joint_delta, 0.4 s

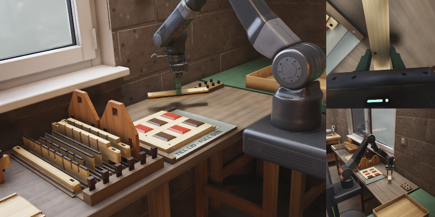R joints 0 51 80 0 49 -51, 605 -63 875, 0 0 -100, 79 -62 0, 41. Torso joints 484. Base. Camera -434 1043 1359, 67 -66 -35, -71 -70 -6

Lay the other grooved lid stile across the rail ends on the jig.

R444431664505407827490
